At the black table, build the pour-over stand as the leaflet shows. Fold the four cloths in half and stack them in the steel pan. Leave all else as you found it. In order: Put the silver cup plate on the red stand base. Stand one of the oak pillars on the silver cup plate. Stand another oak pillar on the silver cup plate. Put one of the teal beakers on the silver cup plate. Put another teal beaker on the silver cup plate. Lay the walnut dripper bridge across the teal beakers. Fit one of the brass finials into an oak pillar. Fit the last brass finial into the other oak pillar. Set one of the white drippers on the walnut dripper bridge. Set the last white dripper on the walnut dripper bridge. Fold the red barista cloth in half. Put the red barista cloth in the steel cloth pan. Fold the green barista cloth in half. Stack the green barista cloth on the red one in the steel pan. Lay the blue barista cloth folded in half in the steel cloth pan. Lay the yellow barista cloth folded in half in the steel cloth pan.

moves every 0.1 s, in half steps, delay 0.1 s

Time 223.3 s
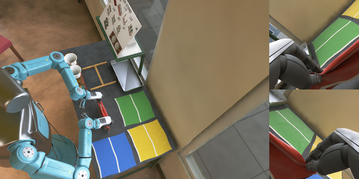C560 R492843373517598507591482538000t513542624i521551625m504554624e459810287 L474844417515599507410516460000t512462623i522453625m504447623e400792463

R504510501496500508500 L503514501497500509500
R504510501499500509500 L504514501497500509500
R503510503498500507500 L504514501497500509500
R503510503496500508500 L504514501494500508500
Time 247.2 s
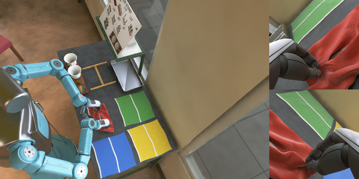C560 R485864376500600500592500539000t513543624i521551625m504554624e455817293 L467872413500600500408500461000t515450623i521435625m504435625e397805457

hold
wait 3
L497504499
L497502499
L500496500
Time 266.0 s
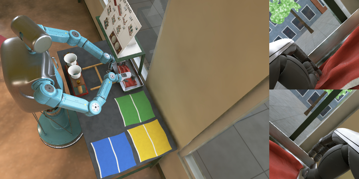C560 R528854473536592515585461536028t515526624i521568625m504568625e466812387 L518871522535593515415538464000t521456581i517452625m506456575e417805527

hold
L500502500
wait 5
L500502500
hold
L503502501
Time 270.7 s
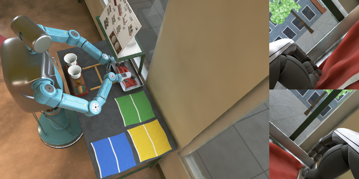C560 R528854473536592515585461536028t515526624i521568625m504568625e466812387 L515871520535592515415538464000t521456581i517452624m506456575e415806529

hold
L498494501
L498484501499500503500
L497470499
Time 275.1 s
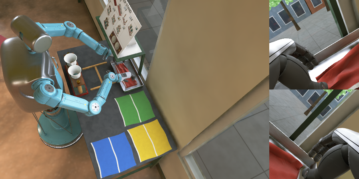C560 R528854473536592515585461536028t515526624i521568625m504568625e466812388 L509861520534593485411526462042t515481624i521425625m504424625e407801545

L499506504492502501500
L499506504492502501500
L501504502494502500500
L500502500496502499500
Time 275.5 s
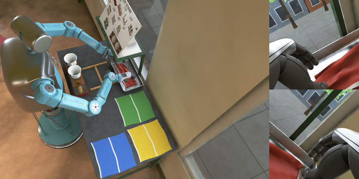C560 R528854473536592515585461536028t515526624i521568625m504568625e466812388 L509862520533592478411523461042t515481624i521425625m504424625e406801545

L500502500
hold
hold
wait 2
L500502500499500503500
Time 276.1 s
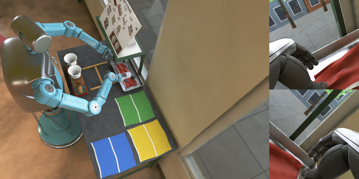C560 R528854473536592515585461536028t515526624i521568625m504568625e466812388 L509863520533591477410523462042t515481624i521425625m504424625e406801545

L500506500
L502508499499500504500
L502512499497500505500
L503512501497500505500
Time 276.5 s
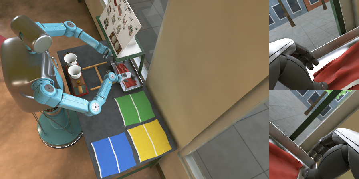C560 R528854473536592515585461536028t515526624i521568625m504568625e466812388 L509864520531592476410520462042t515481624i521425625m504424625e407800545

L500514500498500507500
L500514500498500507500
L500514500496500508500e515488493
L501516502
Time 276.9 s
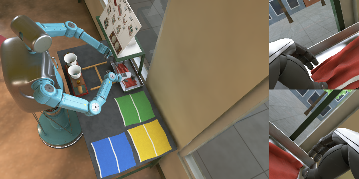C560 R528854473536592515585461536028t515526624i521568625m504568625e466812388 L509867520526593474409515461042t515481624i521425625m504424625e409800543

L503516501497500505500
L500516500
L500512500
L500512500
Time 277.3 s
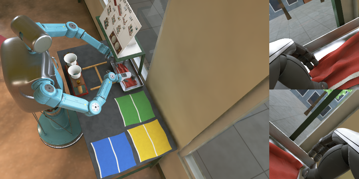C560 R528854473536592515585461536028t515526624i521568625m504568625e466812388 L509870520524593473409512461042t515481624i521425625m504424625e411799541

L500510500
L500510500t499501501
Lt498502501
hold
hold
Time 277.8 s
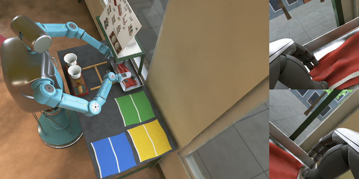C560 R528854473536592515585461536028t515526624i521568625m504568625e466812388 L509870520524593472409512461041t517481624i521425625m504424625e411799541

L500510500498500507500t497503500
L502508499495500512500
L504506499495500512500
L502506499497500509500m500501500
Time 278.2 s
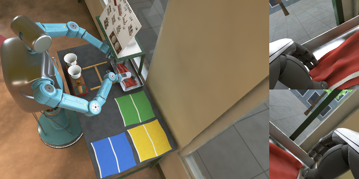C560 R528854473536592515585461536028t515526624i521568625m504568625e466812388 L509870520518594470408505461042t515482624i521425625m504425625e414796539

L500506500498500507500
L498508501498500507500
L498508501t501500500m500500501
Lt501499500
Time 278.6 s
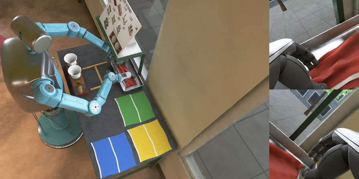C560 R528854473536592515585461536028t515526624i521568625m504568625e466812388 L510870520515594469408501461043t514483624i521425625m504425625e415795538

hold
Lm499499501
hold
Lm499498501
hold
Lt500502500i500497501m500495502
L500508500m500494502
L503510501t500504500i500495500m499491502
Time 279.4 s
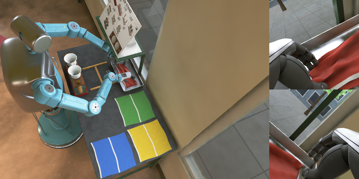C560 R528854473536592515585461536028t515526624i521568625m504568625e466812388 L510870520515594469408501461044t515483624i521423626m504425625e416795538

L503510503i500495499m499491501
L501510502t501504500i500495499m499490501
L501510502t501504500i500496500m499490501
L503510501t500505500i500497500m499490501
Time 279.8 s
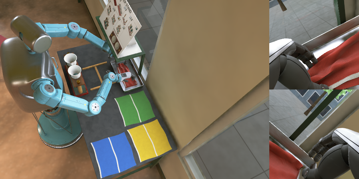C560 R528854473536592515585461536028t515526624i521568625m504568625e466812388 L511870521515594469408502461054t515487624i521418625m504418625e416795537

L503510503t500504500i500497500m499491500
L503510503t500505500i500497500m499491500
L503510501501500502500i500497500m499492500
L503508501t500505500i500495500m499492501
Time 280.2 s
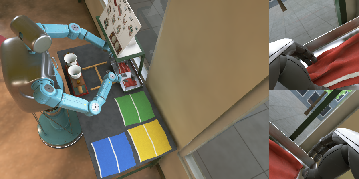C560 R528854473536592515585461536028t515526624i521568625m504568625e466812388 L513870521515594469408502461067t515493624i521414625m504409625e417796535

L501508502
L501508504t500505500i500495500m499494501
L501508504
L503508501t500505500i500495500m499495500
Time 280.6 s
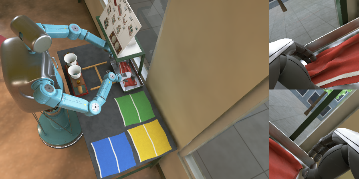C560 R528854473536592515585461536028t515526624i521568625m504568625e466812388 L513870522515594470408502461077t515497624i521408625m504403625e418796534

L503508501i500497500
Lm499498500
L498508501m499500500
Lm499501501
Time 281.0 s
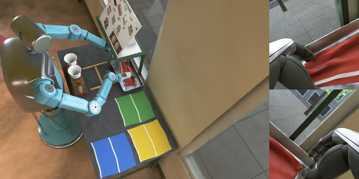C560 R528854473536592515585461536028t515526624i521568625m504568625e466812388 L514871522515594469408502461084t515501624i521405625m504400625e419796532

Lm499502501
Lm499502501
L496508499499500503500m499503501
Lm499504501
L496506499
L496500499501500497500m499504500
L497492499504500492500m499505500e494486521
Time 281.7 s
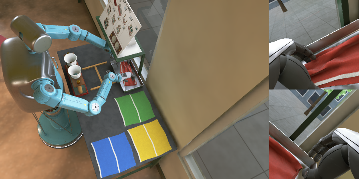C560 R528854473536592515585461536028t515526624i521568625m504568625e466812388 L515870523517594470408504461082t515501624i521405625m504403626e418796533

L498486501503500491500m500504500e493484523
L499482498503500491500t500498500i500502500m501503500e492488520
L499490498506500494500t500494501i500505501
L504494499507500496500t500498500i500502500m501502500
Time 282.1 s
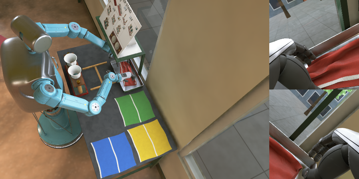C560 R528854473536592515585461536028t515526624i521568625m504568625e466812388 L515868523522594473408510461079t515500624i521406625m504407625e417794536

L504498501508498498500t500497500i500502500m500501500
L504498499508498498500t500490500i499507500m500504499
L502498499508500498500t500498500i500503500m500503500
L503498501508500498500t500496500i500503500
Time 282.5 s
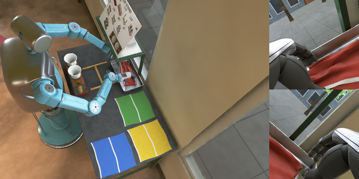C560 R528854473536592515585461536028t515526624i521568625m504568625e466812388 L516867523525595479409515461066t515492625i521413626m504411625e417795536

L504498501508498498500t501488499i500508500m500506500
L504498499507498496500t500498500i500503500m500505500
L504498499510498497500t500498500i500502500m500503500
L504498501510500497500t500493499i500507499m500505499
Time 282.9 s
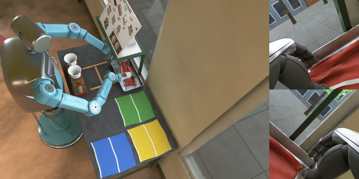C560 R528854473536592515585461536028t515526624i521568625m504568625e466812388 L516867523527595484410519461056t515487625i521417626m504416625e417796536

L504498499508500498500t500500499i500501500m500501500
L504500501508498498500t500493499i500505500m500504500
L504500499508498498500t500502500i500499500
L504500499510498497500t500499501i500502500
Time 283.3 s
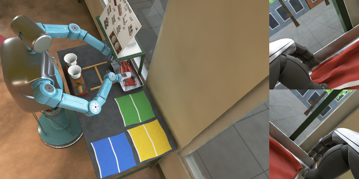C560 R528854473536592515585461536028t515526624i521568625m504568625e466812388 L517866523529595490410523462049t515483624i521421626m504419625e417797535

L504498499507498496500t500499500i500502500m499500500
L504498501507498496500t500492499i500506499m500502500
L503500501508498498500t500498500i500503500m500504500
L503500501508500498500t500492499i500505499
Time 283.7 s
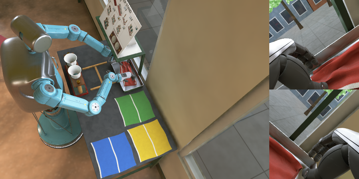C560 R528854473536592515585461536028t515526624i521568625m504568625e466812388 L518866523531595495412527462042t515480624i521425625m504421625e417798534

L502504499506500498500t500502500i500499500m500501500
L500510500m500501500
L500512500t500504501i500498501
L500512500
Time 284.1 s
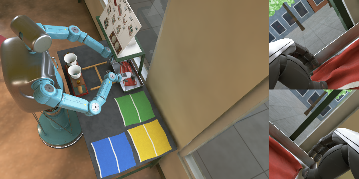C560 R528854473536592515585461536028t515526624i521568625m504568625e466812388 L518868524532595498412529463041t515481624i521425625m504424625e417799532

L500510500
L500510500
hold
hold
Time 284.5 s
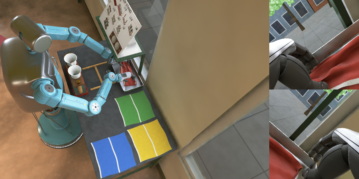C560 R528854473536592515585461536028t515526624i521568625m504568625e466812388 L518869523532595498412529463041t515480624i521425626m504424625e417800531

Lt500502500
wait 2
L496504499498500501500t499502500
L491504499494500502500
L489504497494502502500t499503500
L488504495494502502500
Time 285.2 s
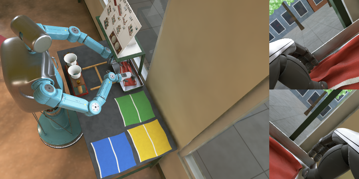C560 R528854473536592515585461536028t515526624i521568625m504568625e466812388 L518869523531595497412528462041t515480624i521425626m504424625e417800532

L488504495494502502500t500504500
L489504497492500502500
L489504497492502502500t500504501
L488504495492502502500
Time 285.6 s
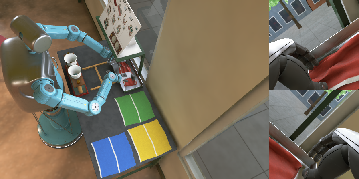C560 R528854473536592515585461536028t515526624i521568625m504568625e466812388 L515869522530595492411525462041t515481624i521425626m504424625e415800535

L486504496494502502500
L486506496494500502500e494496513
L488506495492500501500t499503500
L489506497492502502500
